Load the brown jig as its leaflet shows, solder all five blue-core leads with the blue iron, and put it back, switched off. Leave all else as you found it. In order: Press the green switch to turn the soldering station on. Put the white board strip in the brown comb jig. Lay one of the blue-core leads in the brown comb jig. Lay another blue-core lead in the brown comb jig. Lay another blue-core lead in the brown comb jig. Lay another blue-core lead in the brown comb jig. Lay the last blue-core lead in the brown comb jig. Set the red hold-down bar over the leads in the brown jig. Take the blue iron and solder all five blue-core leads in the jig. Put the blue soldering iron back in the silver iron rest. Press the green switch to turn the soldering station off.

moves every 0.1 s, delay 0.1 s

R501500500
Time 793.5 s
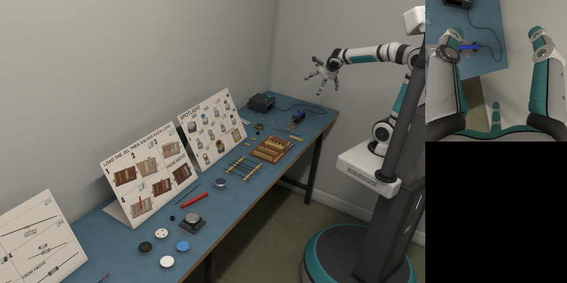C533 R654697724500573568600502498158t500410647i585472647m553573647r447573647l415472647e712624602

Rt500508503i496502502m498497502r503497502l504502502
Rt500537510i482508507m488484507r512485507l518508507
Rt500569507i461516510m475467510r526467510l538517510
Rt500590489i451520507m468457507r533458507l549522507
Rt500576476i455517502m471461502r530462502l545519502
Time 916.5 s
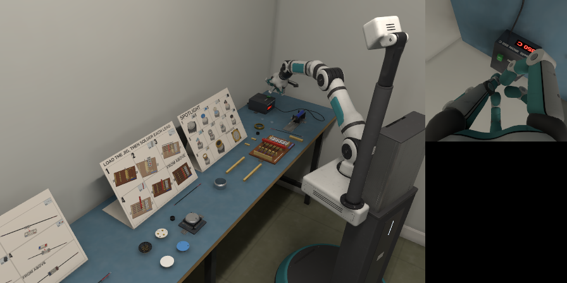C533 R598735775481579559405500470019t500503646i523492612m515520610r486519612l476493610e637663642

Rt500496502r499502497
R500503503t500497501m501501498
R498512511
R496519516
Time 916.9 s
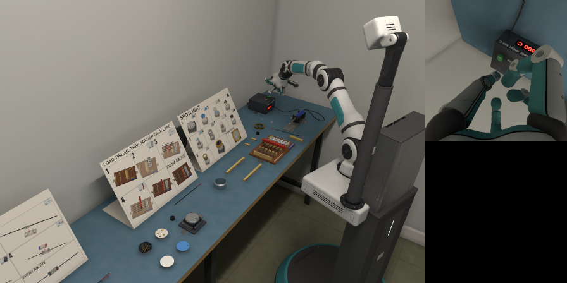C533 R598736776481579559405500470020t500500647i525492609m516522608r484522608l475492609e636667644

R496520516
R497518512
R499517509
R499515506
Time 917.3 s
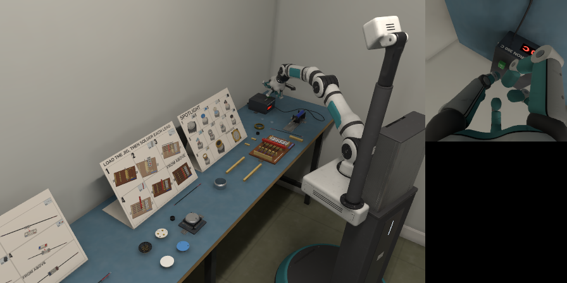C533 R596744783481579558405500470020t500500646i525492609m516522608r484522608l474492609e635676649

R500514502
R500512499
R500509499
R500510498
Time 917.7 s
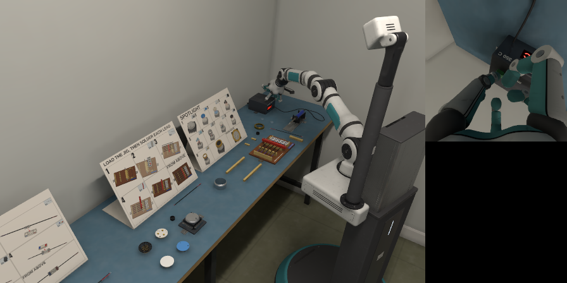C533 R596750785481578559405500470021t500501646i525492609m516522608r484522608l474492609e634681651

R500510498
hold
hold
R500494496t500497502
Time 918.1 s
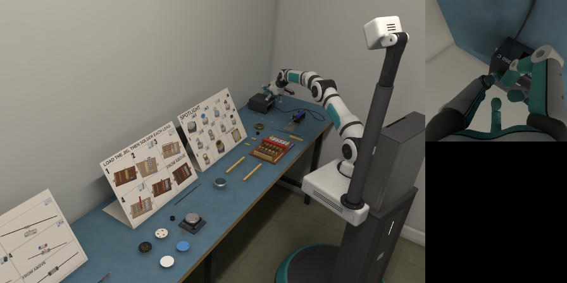C533 R596751785481578560405500470021t500502645i525492609m516522608r484522608l474492609e634681651

R501482493
R504471490
R508469486
R510472483t500501500
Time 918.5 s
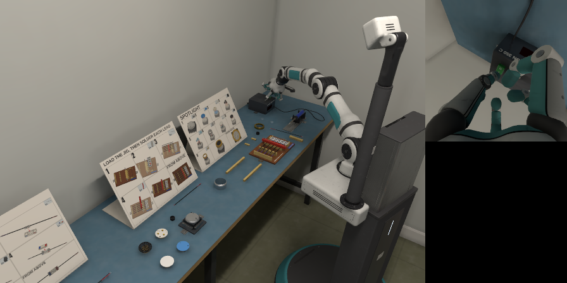C533 R597743782481579559405500470021t500499647i525492609m516522608r484522608l474492609e636672647

R512475481
R514477478
R516477474
R520476469
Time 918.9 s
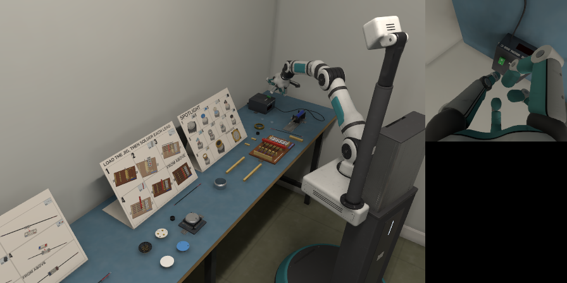C533 R602733773481578559405500470020t500500647i525492609m516522608r484522608l474492609e639657638

R523476465
R525477462
R526479461
R527480459
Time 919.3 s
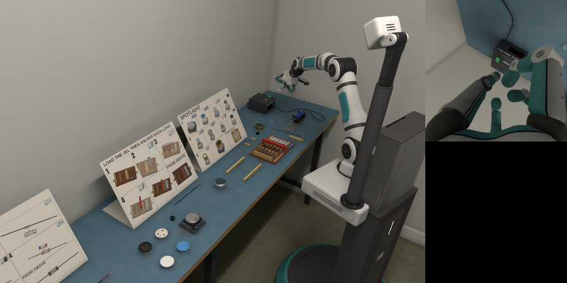C533 R612723757481578559405500470020t500500647i525492609m516522608r484522608l474492609e646641623

R527482458
R525485463
R520489472
R511494485
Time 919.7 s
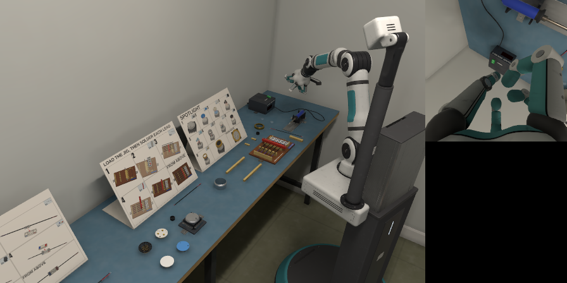C533 R622716742481578560405500470020t500500647i525492609m516522608r484522608l474492609e650633611

R504498495
hold
hold
hold
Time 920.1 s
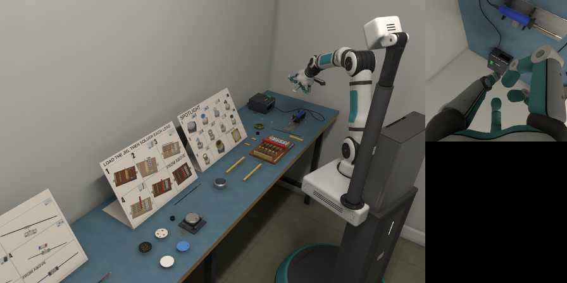C533 R625715739481579559405500470020t500500647i525492609m516522608r484522608l474492609e651631607

hold
Rt500495502i501500504m500501504r499501504l499499504
Rt500476508i510497521m505508521r494508521l491497521
Rt500442509i532489537m520527537r480527537l468489537
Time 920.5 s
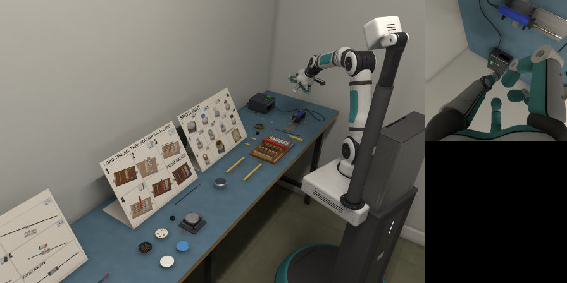C533 R625715739481579559405500470023t500497648i526492611m516522611r484522611l474492611e651631607

Rt500429501i548484533m529540533r471540533l453485532
Rt500441494i549484516m531542516r470542516l451484516
Rt500468492
Rt500482493i515495498r491513498l485495498
